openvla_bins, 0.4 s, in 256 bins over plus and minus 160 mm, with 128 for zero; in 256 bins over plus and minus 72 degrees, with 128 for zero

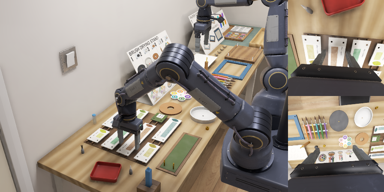R 291 -252 1515, 2 87 48, -51 43 -75, 110. L -60 192 1226, 2 88 48, -86 -23 46, 67. Camera 790, -2 -87 -48

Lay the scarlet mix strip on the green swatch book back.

128 128 128 128 128 128 255 127 133 130 128 128 128 155
